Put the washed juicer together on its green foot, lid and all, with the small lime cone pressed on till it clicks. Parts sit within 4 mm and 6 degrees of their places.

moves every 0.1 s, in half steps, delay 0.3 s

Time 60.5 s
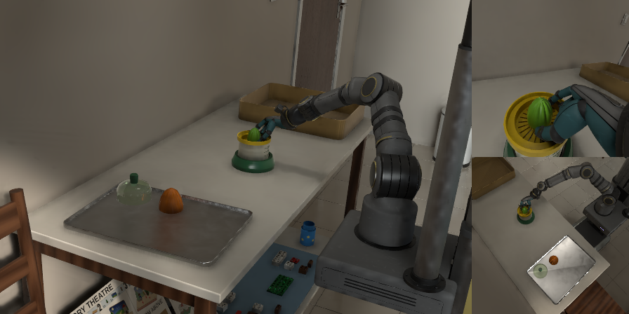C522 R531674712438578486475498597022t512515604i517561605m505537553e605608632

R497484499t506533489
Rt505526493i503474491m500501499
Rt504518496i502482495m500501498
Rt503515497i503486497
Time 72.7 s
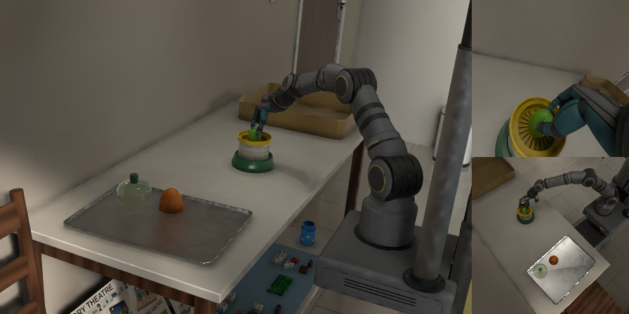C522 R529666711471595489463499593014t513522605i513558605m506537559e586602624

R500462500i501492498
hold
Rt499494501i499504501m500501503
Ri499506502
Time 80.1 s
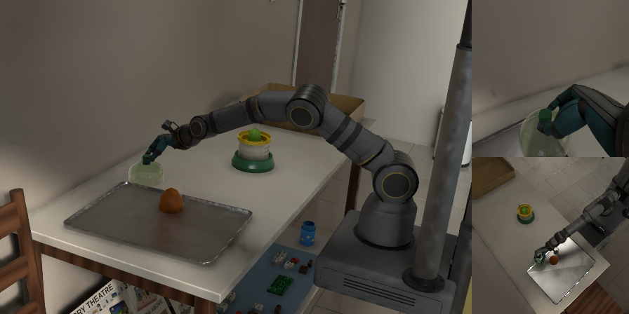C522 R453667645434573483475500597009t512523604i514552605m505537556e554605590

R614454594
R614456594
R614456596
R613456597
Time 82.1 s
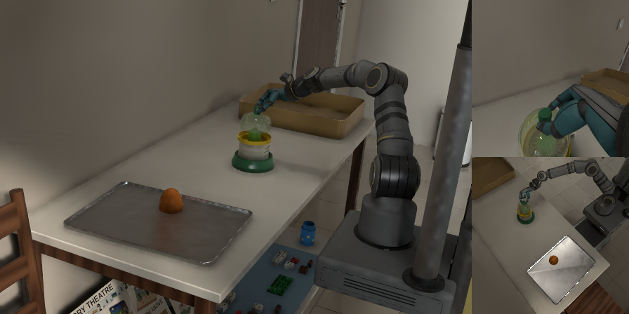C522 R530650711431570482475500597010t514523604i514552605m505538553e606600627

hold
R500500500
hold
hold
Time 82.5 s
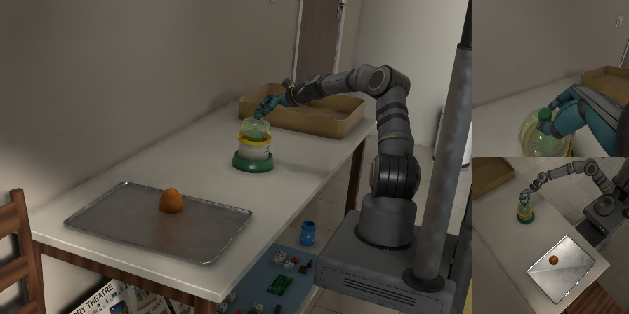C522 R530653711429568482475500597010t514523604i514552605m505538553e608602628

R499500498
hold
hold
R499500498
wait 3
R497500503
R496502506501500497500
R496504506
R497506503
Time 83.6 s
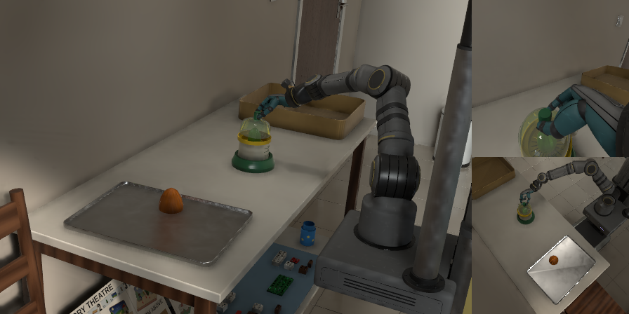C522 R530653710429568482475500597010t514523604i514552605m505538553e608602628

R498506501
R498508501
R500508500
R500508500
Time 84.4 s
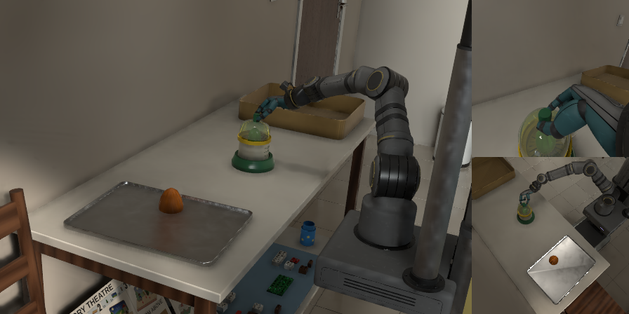C522 R530656711430569482475500597010t514523604i514552605m505538553e607603629

R495506498503500492500
R490504498503500488500
R493502499503500488500
R501500502
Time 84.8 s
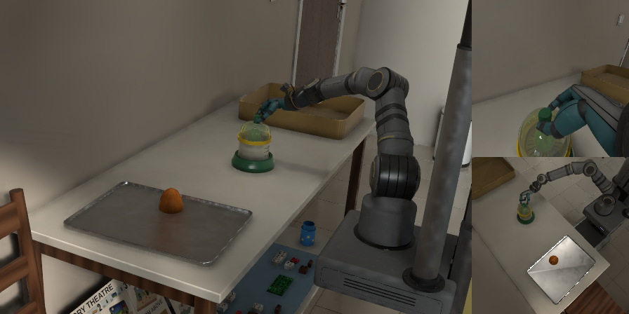C522 R531657711430569482475500597010t514523604i514552605m505538553e608603629

hold
hold
R499502498
R497504497
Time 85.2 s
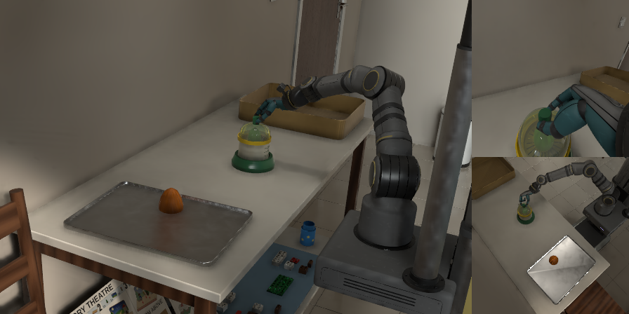C522 R530658711434574484475499597010t514523604i514552605m505538553e605602628

hold
R497502499
hold
hold
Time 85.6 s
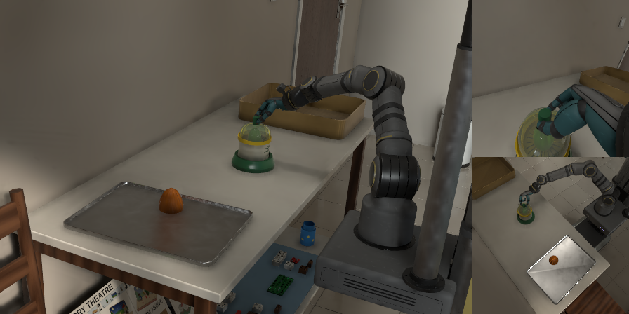C522 R530658711435574484475499597010t514523604i514552605m505538553e605602628

Rt501508498i501492498
Rt499500500i500499500
Rt500499500i500501500
Rt500499500i500502500
Rt500498500i500502500
Rt500497500i500503500
Rt500491500i500509500m500499504
Rt500487500i500514500m500500505
Rt499490500i499513500m500500505
Rm500500505
Rm500500505
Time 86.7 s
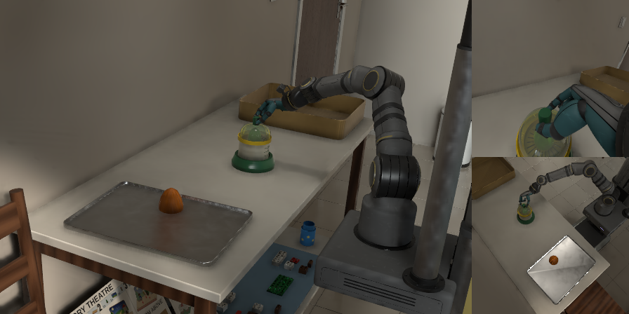C522 R530658711435574484475499597017t513518604i513558606m505537553e605602628

hold
R508490503
R525470507m500500501
R547444512
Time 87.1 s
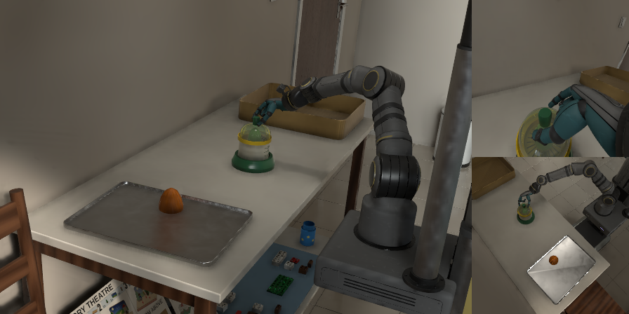C522 R530658711435574484475499597033t513508604i513570606m505537560e605602628

R571420517
R581408519
R581410519
R566424517
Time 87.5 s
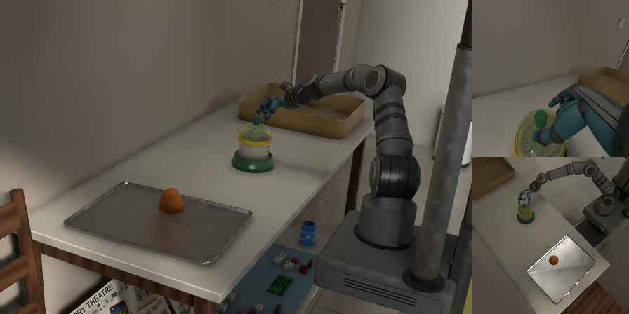C522 R533655712435574484475499597033t513508604i512570606m505537562e606601627

R551444512
R532464508
R517480503
hold
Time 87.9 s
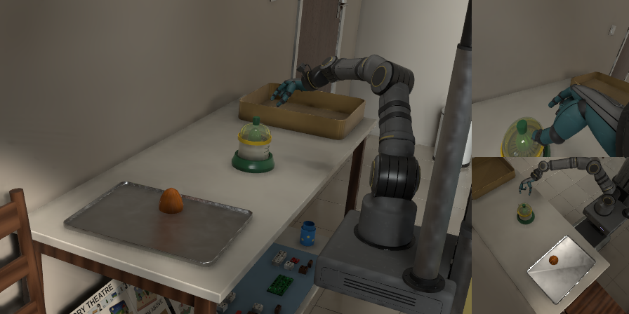C522 R545641715435574484475499597033t513508604i512570606m505537562e609598624

hold
hold
hold
hold
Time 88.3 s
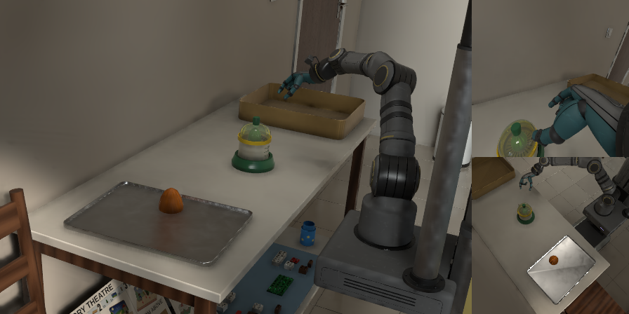C522 R549636716435574484475499597033t513508604i512570606m505537562e610597624

hold
hold
hold
hold
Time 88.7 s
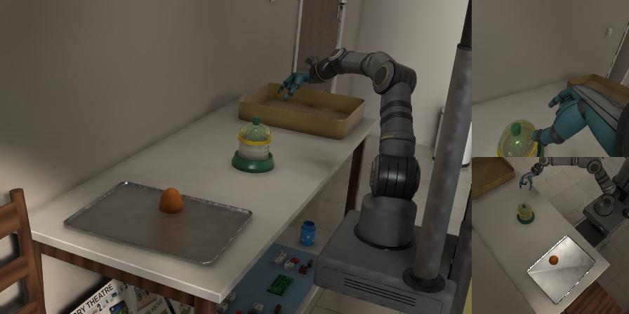C522 R550636716435574484475499597033t513508604i512570606m505537562e610597624

hold
hold
hold
hold
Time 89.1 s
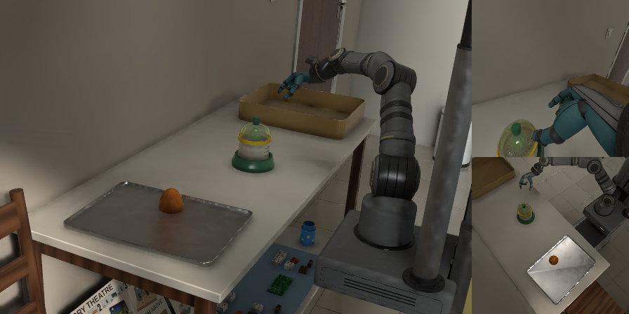C522 R550636716435574484475499597033t513508604i512570606m505537562e610597624

done
